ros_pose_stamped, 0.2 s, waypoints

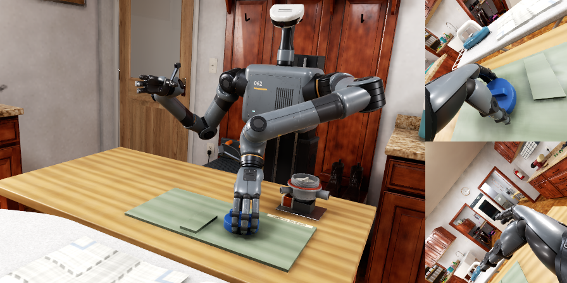R 495 -260 337, 57 82 5, 81 -58 8, 96, tips 17 -13 122, 29 106 123, 6 107 125, -18 107 121. L 653 192 34, 1 -1 -100, -87 -49 0, 86, tips 16 4 124, 28 -96 125, 6 -99 124, -17 -93 121. Base. Camera 1419 617 455, -80 -55 -24, -58 81 6
right_pose: {position: {x: 0.4946, y: -0.2595, z: 0.3370}, orientation: {x: -0.598, y: -0.343, z: -0.656, w: 0.307}}
right_gripper: {position: 0.0960}
right_thumb: {thumb_x: 0.0169, thumb_y: -0.0127, thumb_z: 0.1219}
right_index: {index_x: 0.0291, index_y: 0.1060, index_z: 0.1235}
right_middle: {middle_x: 0.0056, middle_y: 0.1070, middle_z: 0.1246}
right_ring: {ring_x: -0.0180, ring_y: 0.1068, ring_z: 0.1211}
left_pose: {position: {x: 0.6532, y: 0.1919, z: 0.0337}, orientation: {x: 0.862, y: -0.506, z: 0.004, w: 0.001}}
left_gripper: {position: 0.0855}
left_thumb: {thumb_x: 0.0160, thumb_y: 0.0043, thumb_z: 0.1242}
left_index: {index_x: 0.0281, index_y: -0.0964, index_z: 0.1249}
left_middle: {middle_x: 0.0056, middle_y: -0.0991, middle_z: 0.1244}
left_ring: {ring_x: -0.0167, ring_y: -0.0930, ring_z: 0.1211}
base: {forward: 0.0000, left: 0.0000, turn_left: 0.000}

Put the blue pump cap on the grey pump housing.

right_pose: {position: {x: 0.4944, y: -0.2596, z: 0.3371}, orientation: {x: -0.598, y: -0.343, z: -0.656, w: 0.307}}
left_pose: {position: {x: 0.6533, y: 0.1919, z: 0.0431}, orientation: {x: 0.862, y: -0.506, z: 0.004, w: 0.001}}
left_gripper: {position: 0.0701}
left_thumb: {thumb_x: 0.0171, thumb_y: -0.0126, thumb_z: 0.1264}
left_index: {index_x: 0.0271, index_y: -0.0836, index_z: 0.1260}
left_middle: {middle_x: 0.0056, middle_y: -0.0901, middle_z: 0.1244}
left_ring: {ring_x: -0.0169, ring_y: -0.0920, ring_z: 0.1211}
